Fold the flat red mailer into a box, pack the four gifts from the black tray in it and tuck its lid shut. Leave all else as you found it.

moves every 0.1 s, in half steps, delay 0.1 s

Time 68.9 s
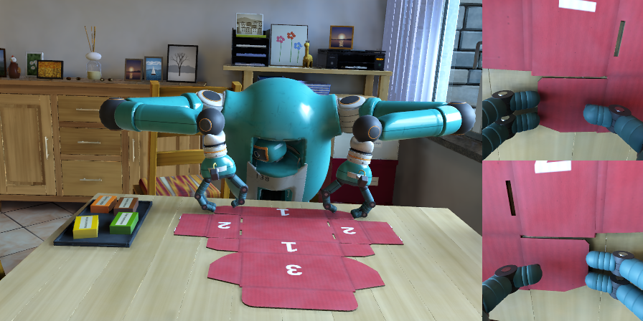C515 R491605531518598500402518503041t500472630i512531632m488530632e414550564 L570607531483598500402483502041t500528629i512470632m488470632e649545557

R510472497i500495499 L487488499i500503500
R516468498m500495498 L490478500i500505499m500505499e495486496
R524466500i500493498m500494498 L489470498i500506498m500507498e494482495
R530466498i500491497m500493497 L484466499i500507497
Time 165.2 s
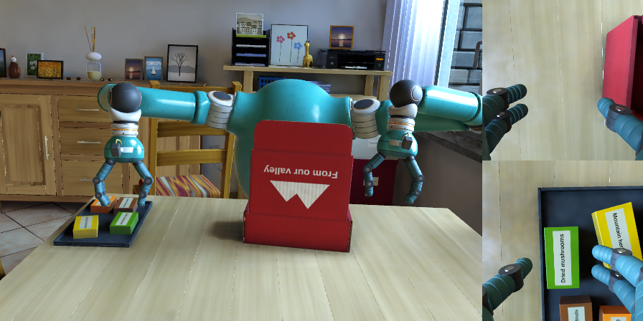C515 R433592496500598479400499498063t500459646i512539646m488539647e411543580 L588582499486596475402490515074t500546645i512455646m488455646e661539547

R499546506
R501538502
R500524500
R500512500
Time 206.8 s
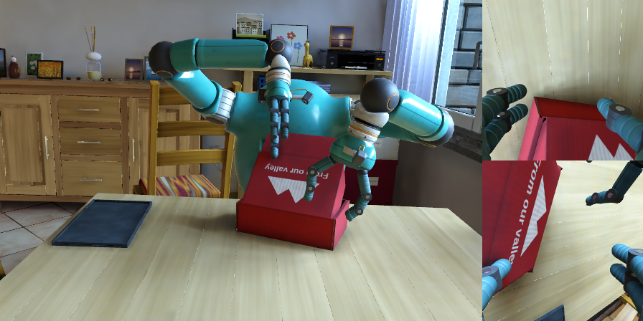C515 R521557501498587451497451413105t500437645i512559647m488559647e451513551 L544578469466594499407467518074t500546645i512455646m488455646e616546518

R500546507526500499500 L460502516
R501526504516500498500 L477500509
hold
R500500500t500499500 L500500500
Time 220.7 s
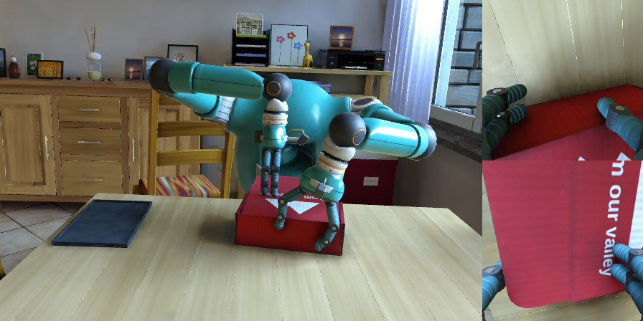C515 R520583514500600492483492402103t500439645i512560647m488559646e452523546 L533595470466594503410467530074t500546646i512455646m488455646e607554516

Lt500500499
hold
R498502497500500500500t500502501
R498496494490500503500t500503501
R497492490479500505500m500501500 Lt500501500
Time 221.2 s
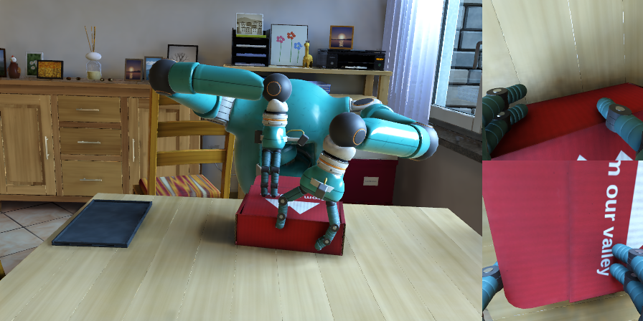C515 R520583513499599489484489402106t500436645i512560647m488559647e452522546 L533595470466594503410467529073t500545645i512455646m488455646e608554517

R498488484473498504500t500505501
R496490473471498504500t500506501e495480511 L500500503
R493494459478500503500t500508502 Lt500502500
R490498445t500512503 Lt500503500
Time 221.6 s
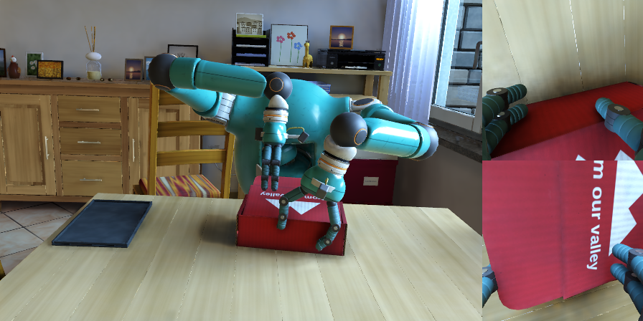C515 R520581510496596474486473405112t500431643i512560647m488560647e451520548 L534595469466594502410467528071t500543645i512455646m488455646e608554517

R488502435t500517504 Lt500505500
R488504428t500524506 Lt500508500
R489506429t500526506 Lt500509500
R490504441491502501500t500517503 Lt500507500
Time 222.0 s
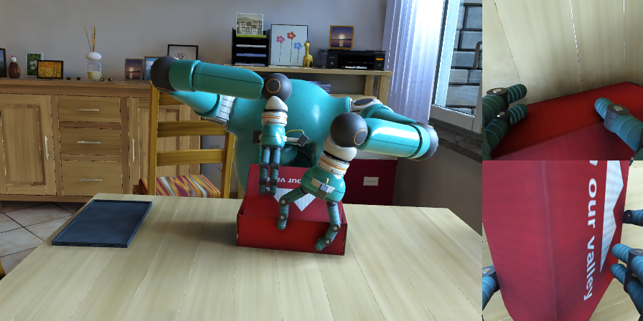C515 R518581498496596472486472405102t500440645i512560647m488560647e452521547 L533595470466594503410467528072t500544645i512455646m488455646e608554517

R492496447482502503500 Lt500506500
R493490456476500505500t500505501
R494490467478500503500t500501500
R497492482481500501500t500497500 Lt500502500
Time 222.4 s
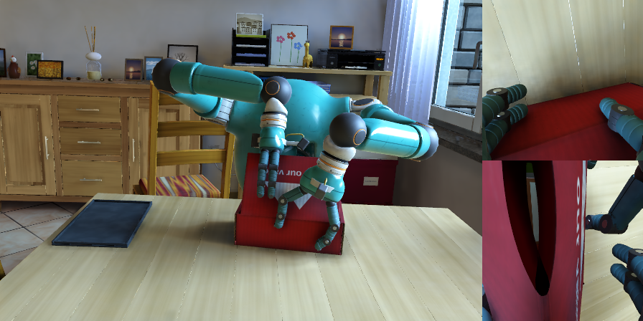C515 R516579487493591459486458410092t500451647i512560647m488560647e454522546 L533595470466594503410467529077t500549645i512455646m488455646e608554517

R501494509487500502500t500495500 Lt500501500
R505492538491500501500t500494499e491482511
R511486563491500501500t500494499e490472517 Lt500501500
R511476578487500502500t500494499 Lt500499500
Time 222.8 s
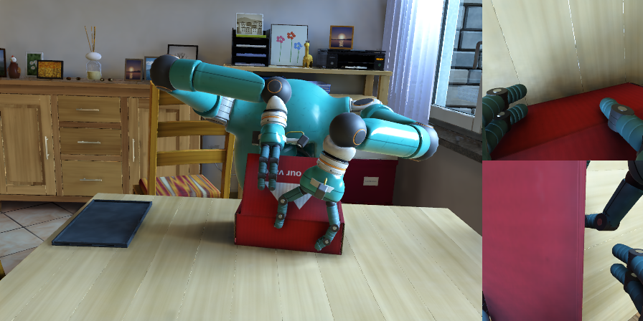C515 R516578491493587452487452414098t500445647i512560647m488560647e452520547 L533595470466594503410467529077t500549646i512455646m488455646e608554517

R513464580483500504500t500495499
R512452572483502504500
R510446555485500503500 Lt500499500
R505448538488500501500 Lt500498500
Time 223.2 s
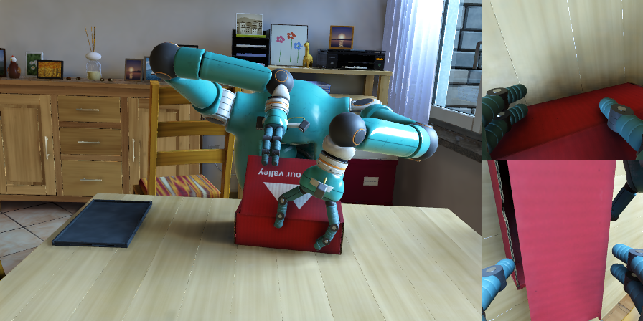C515 R519567508491580441488440421103t500439646i512560647m488560647e451511552 L533595471466594503410467530076t500548646i512455646m488455646e608554517

R502466520
Lt500498500
hold
hold
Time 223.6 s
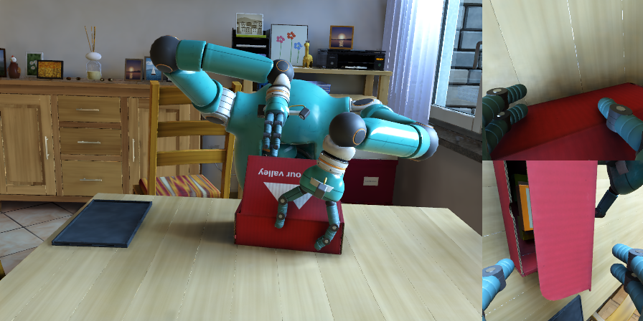C515 R520563511491578439488438423103t500439645i512560647m488560647e451508554 L533595470466594503410467530074t500546646i512455646m488455646e608554517

R507490495t500505500i500496500m500497500
R513478491503500500500t500513500i500488500m500489500
R518470487506500501500i500488500m500489500
R518468484507500500500t500508500i500490500m500489500
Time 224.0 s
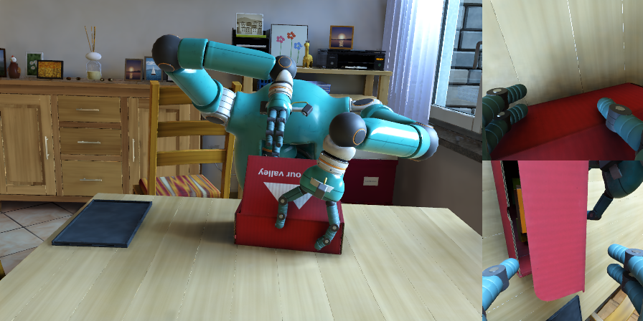C515 R521560510491579440488439422088t500447646i512552647m488553647e453508554 L533595471466594503410467530074t500546646i512455646m488455646e608554517

R520468476509500499500t500504500m500496500
R518472467512500496500t500499500i500499500m500500499e521492495
R518478463515500497500t500500501i500495500m500496500
R516484464516500498500t500498500i500496500m500497500
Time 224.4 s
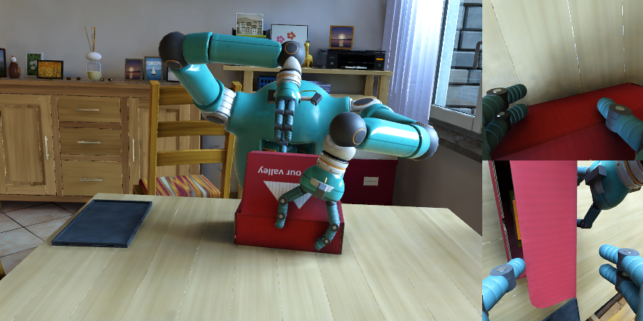C515 R525553504492584447487446417079t500451646i512546647m488547647e457506553 L533595470466594503410467530074t500546646i512455646m488455646e608554517

R515498470515500497500t500504500i500493500m500493500
R516510474512500496500t500506500i500493500m500493500
R514520482510500497500t500504500i500503500m500501500
R513526491512500499500
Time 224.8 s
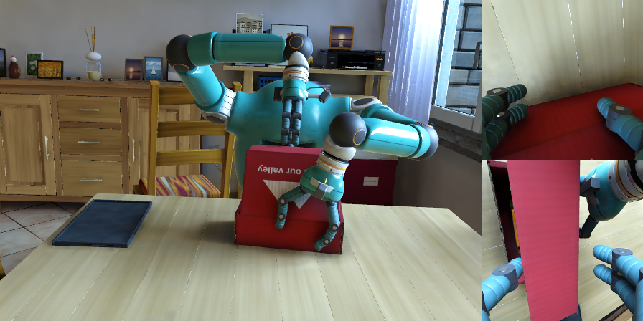C515 R529555498493590457486457411069t500454646i512539647m488541647e463508549 L533595470466594503410467530074t500546646i512455646m488455646e608554517

R511534505509500499500
R512540516506500498500 Lt500501500
R507546517506500498500
R503548510506500498500
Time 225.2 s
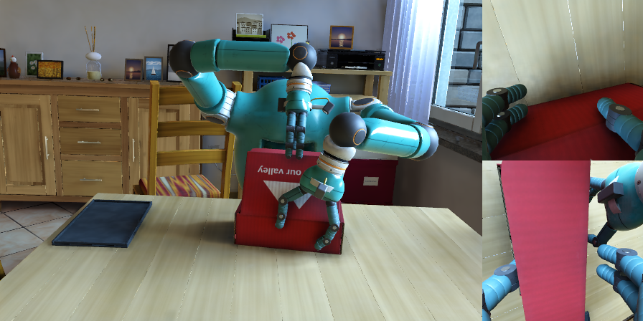C515 R531563500494593463486462409073t500454646i512544647m488544647e464512546 L533595470466594503410467530074t500546646i512455646m488455646e608554517

R499542498504500499500
R498536487504500499500
R496532481
R496532481
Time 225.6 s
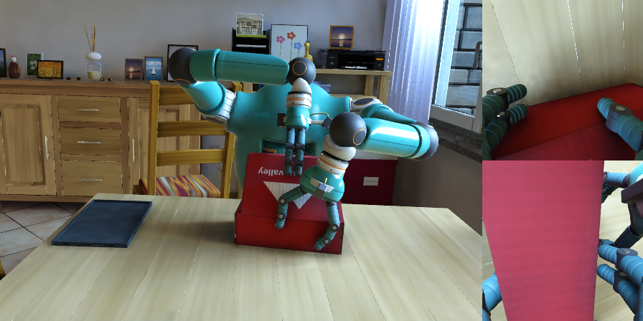C515 R531571498495594466485465407073t500454646i512545647m488544647e464517544 L533595470466594503410467530074t500546646i512455646m488455646e608554517

R500534493e501512494
R501540504502500499500e499512496
R501544509507500500500
R501544509513500498500t500503500i500495501m500495501
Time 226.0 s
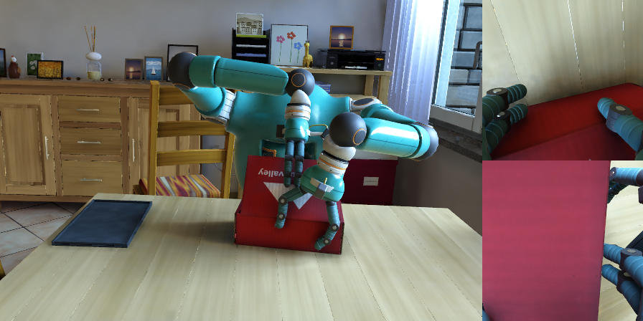C515 R531578498495594465485465407080t500453646i512550646m488550646e464519543 L533595471466594503410467530074t500546646i512455646m488455646e608554517

R500538510522500497500t500506500i500490501m500491501
R500532510531500495500i500489501m500489501
R500534510535500497500m500487501
R499536508535498497500
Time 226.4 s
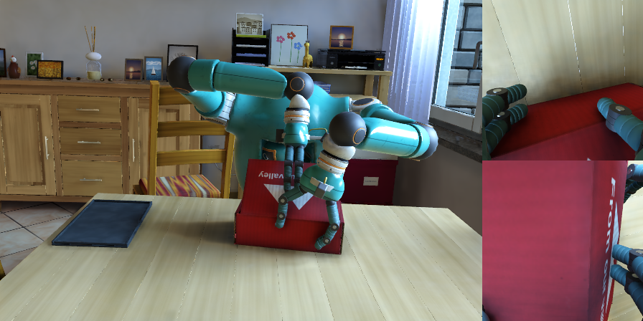C515 R532579500497597474484474405088t500454645i512559644m488559644e464521542 L533595471467594503410467529074t500546646i512455646m488455646e608554517

R499536506530498498500
hold
hold
hold
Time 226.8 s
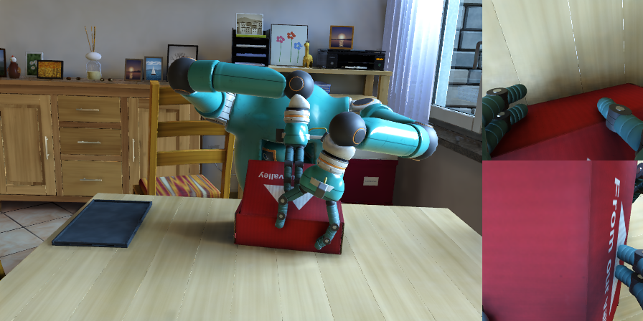C515 R532579501498597477484477404091t500453645i512561643m488561643e464522542 L533595471467594503410467529074t500546646i512455646m488455646e608554517

R497526500523500501500t500504501i500485503m500485503
R498514497521500502500t500501500i500495501m500495501
R498500497517500503500t500499500i500501500m500501500
R498490497511500502500t500498500i500502500m500502500
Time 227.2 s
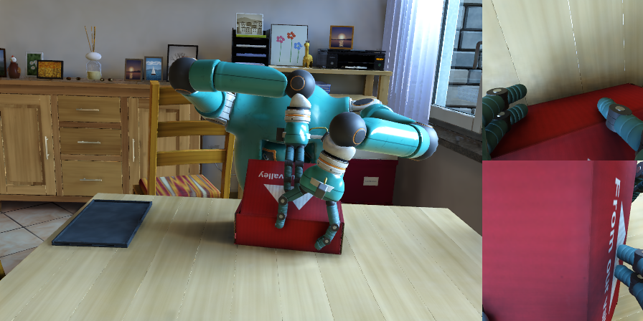C515 R532578501497598479485478404093t500452645i512562643m488562643e465521542 L533595470466594503410467529074t500546646i512455646m488455646e608554517

R499482498507500503500t500497500i500503500m500503500
R500476503500500503500t500497500i500503500m500503500 Lt500500499
R500474507491500501500
R501474512487500502500
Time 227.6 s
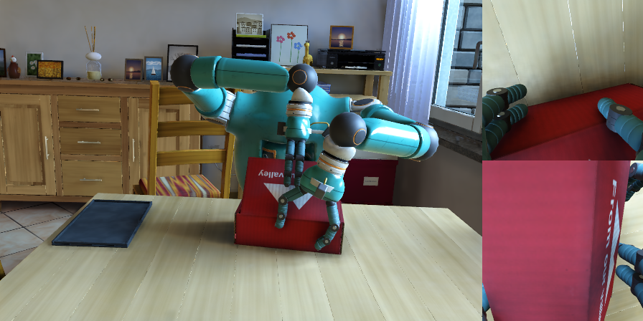C515 R531574501495597476485476404099t500449645i512565643m488565643e466519543 L533595470466594503410467530074t500546645i512455646m488455646e608554517

R503474518482500503500t500497501i500499501m500499501
R503472522478500503500t500494501i500496502m500496502e496464518
R504468527476500505500t500494500i500495502m500495502 Lt500500501
R504464527476500505500t500495500i500495502m500495502
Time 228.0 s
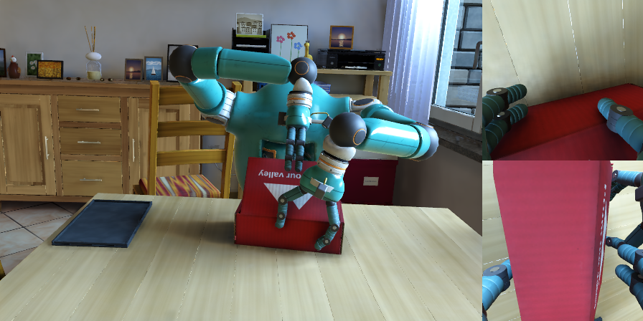C515 R532568505493592462486461409101t500444646i512562645m488562645e465512547 L533595470466594503410467530074t500546645i512455646m488455646e608554517

R505468524476500505500
R502472520481500504500i500498501
R502484513490500503500t500499500
hold
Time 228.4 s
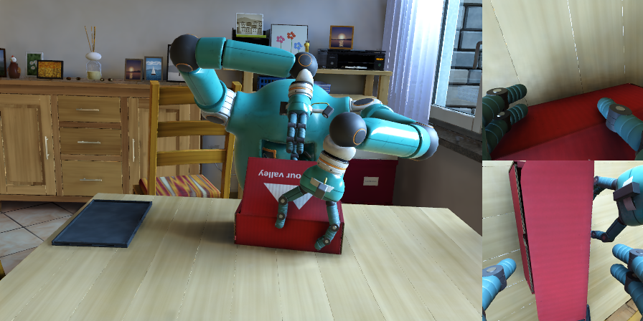C515 R533562509490586449487448415101t500441646i512559646m488559646e465507550 L533595471466594503410467530074t500546646i512455646m488455646e608554517

hold
hold
R500490500496500501500t500508500i500491501m500490501
R500478500490500500500t500511500i500487500m500487500
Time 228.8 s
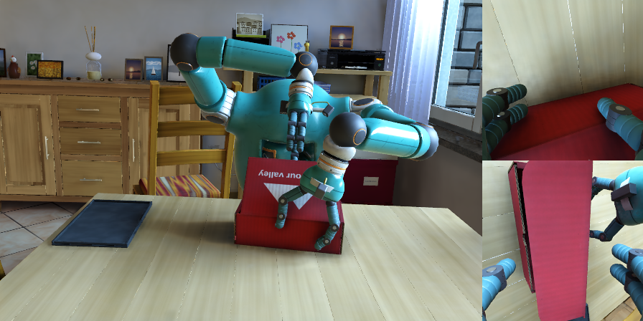C515 R533561509490586449487448415101t500441646i512559646m488559646e465506549 L533595470466594503410467530074t500546646i512455646m488455646e608554517

R500472500487500499500t500510500i500488500m500488500
R499470498490500500500t500506500i500496500m500495500
R497474490499500498500t500497500i500499500
R497480478510500497500t500501500i500493500m500493500
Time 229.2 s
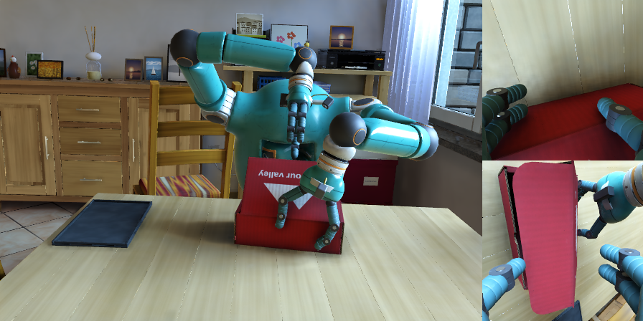C515 R533555509490581443487442420078t500452646i512547647m488546647e465504551 L533595470466594503410467530074t500546646i512455646m488455646e608554517

R495486472517500496500t500499500i500498500m500499500
R495492469518500497500t500502500i500498500m500498500
R495502469516500498500t500513499i500492499m500493499
R496510471513500498500t500503500i500501500m500501500
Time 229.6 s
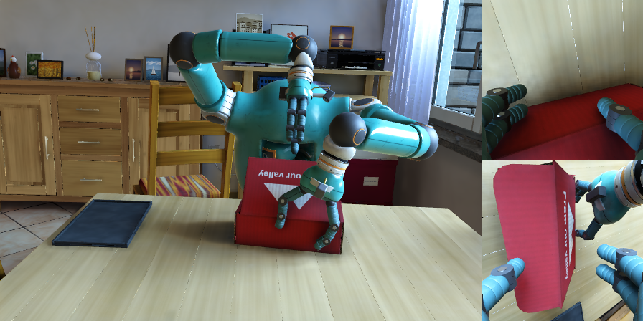C515 R531553502492588454486453413071t500454646i512542646m488542646e465506550 L533595470466594503410467530074t500546646i512455646m488455646e608554517

R497516475510500497500m500503500
R496514481509500499500t500496500
R497510490
R499504496
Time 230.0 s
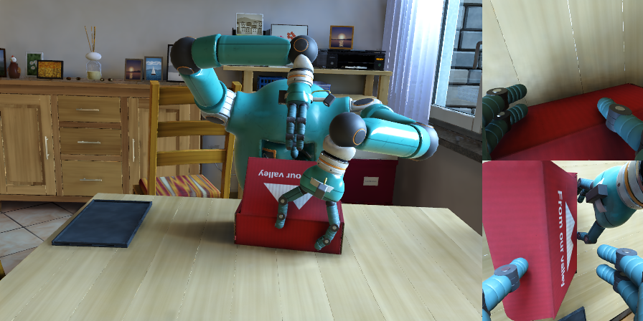C515 R531556498493591460485460410073t500454646i512544647m488544646e465509548 L533595470466594503410467530074t500546646i512455646m488455646e608554517

hold
hold
R500512507502500499500
R502526513504500499500
R502538516506500498500
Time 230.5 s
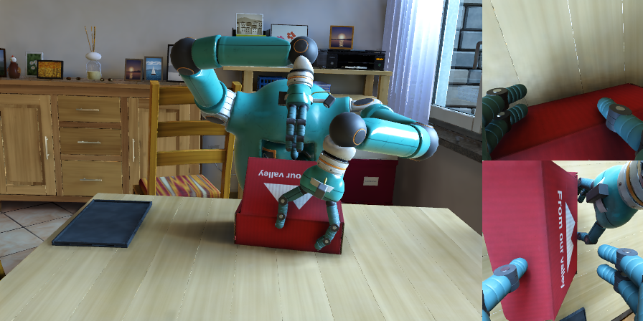C515 R531558499494592461485460410074t500454646i512545647m488545646e465510547 L533595470466594503410467530074t500546646i512455646m488455646e608554517

R503544515506500498500e497512495
R500546507506500498500
R499542498504500499500
R498538487504500499500t500501500
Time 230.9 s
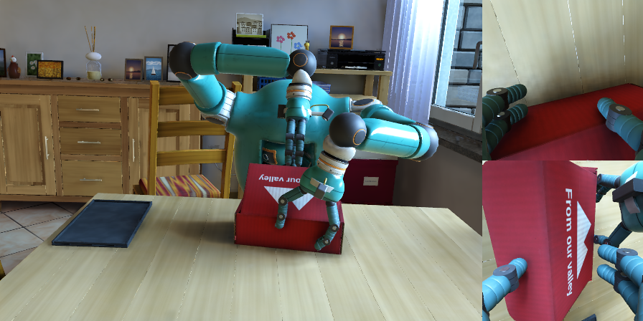C515 R531566501494593464485464408074t500453645i512545647m488545646e464512546 L533595471466594503410467530074t500546646i512455646m488455646e608554517

R498532480
R495526476
R494520477t500504500
R496512483
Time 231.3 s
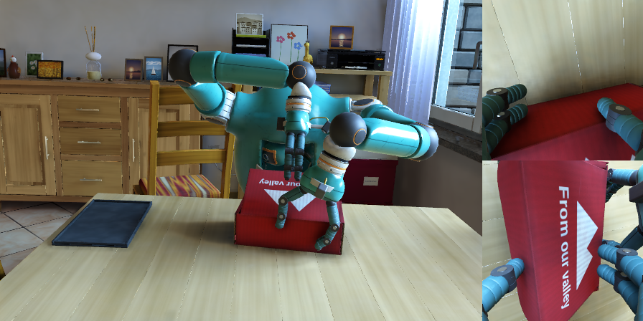C515 R531573498495594467484467407078t500450645i512545647m488545646e465517544 L533595470466594503410467529074t500546646i512455646m488455646e608554517

Rt500507500
Rt500508501
Rt500509501
R499502496
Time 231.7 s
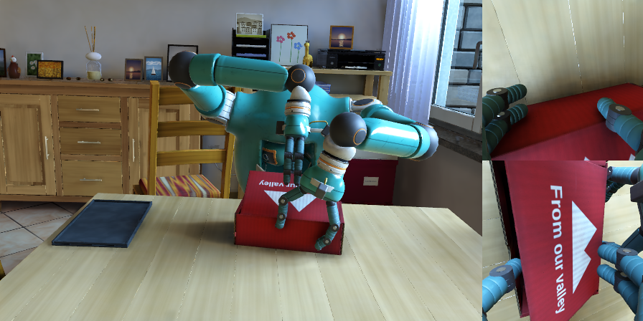C515 R531574497495594467485467407077t500450645i512545647m488545646e465518544 L533595470466594503410467529074t500546646i512455646m488455646e608554517

R499510498500500500500t500509500 Lt500500499
R500518503503500500500t500509500
R500524503507500500500t500509500
R501528502513500498500
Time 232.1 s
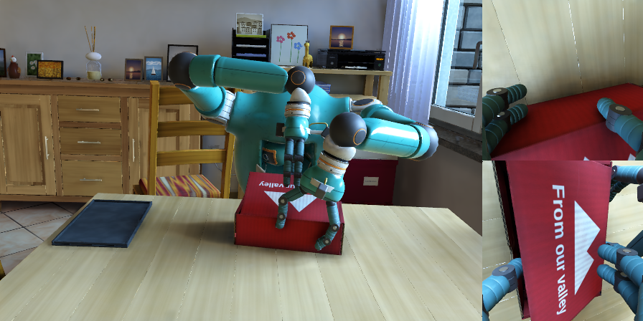C515 R531576498495595469485469406074t500454645i512545647m488545646e465519543 L533595470466594503410467529074t500546645i512455646m488455646e608554516

R500530500519500496500
R499528498522500497500
R498522501518502497500 Lt500501500
R501514504512500499500 Lt500501501
